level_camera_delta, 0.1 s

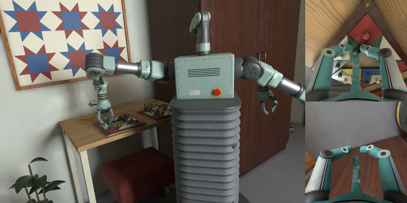R 699 456 1250, 27 96 7, -89 23 39, 22, tips 0 -19 146, 16 9 146, -16 9 146. L -335 431 1231, 0 100 0, -31 0 95, 22, tips 0 19 147, 16 -10 146, -16 -10 146. Base. Camera 462, -2 26 97, 100 9 0

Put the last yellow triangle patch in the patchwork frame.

R500500500500500500501t500500500i500500500m500500500 L499491501500499500501t500500500i500500500m500500500 B500500500
